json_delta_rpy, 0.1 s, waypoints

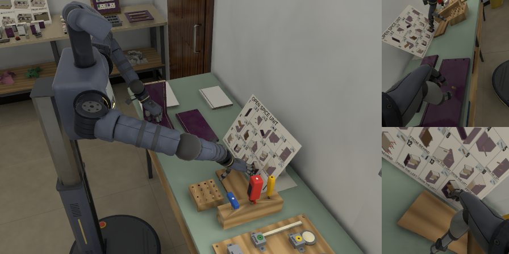R 633 -106 906, 0 0 -100, 98 20 0, 96, tips 15 -26 115, 21 119 116, 4 120 117, -13 121 113, -28 115 94. L 288 300 933, 0 0 -100, -78 62 0, 8, tips 15 -31 125, 15 -63 126, 6 -44 75, -10 -41 66, -21 -39 59. Base. Camera 252 -1167 2086, 12 77 -63, 99 -15 1

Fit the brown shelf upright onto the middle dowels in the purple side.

{"right": {"position": {"x": 0.0, "y": 0.0, "z": -20.0}, "thumb": {"thumb_x": -0.1, "thumb_y": 0.2, "thumb_z": 0.2}, "index": {"index_x": 0.0, "index_y": -0.1, "index_z": -0.2}, "middle": {"middle_x": 0.8, "middle_y": -0.2, "middle_z": -0.4}, "ring": {"ring_x": -0.1, "ring_y": 0.3, "ring_z": -0.5}, "little": {"little_x": 0.1, "little_y": 2.1, "little_z": -2.2}}, "left": {"position": {"x": -0.6, "y": 0.8, "z": 0.9}, "thumb": {"thumb_x": 0.1, "thumb_y": -0.6, "thumb_z": -0.1}, "index": {"index_x": -0.2, "index_y": -0.6, "index_z": 0.1}, "middle": {"middle_x": -0.1, "middle_y": 0.1, "middle_z": 0.0}, "ring": {"ring_x": 0.0, "ring_y": -0.1, "ring_z": 0.2}, "little": {"little_x": 0.7, "little_y": 0.0, "little_z": -0.4}}}
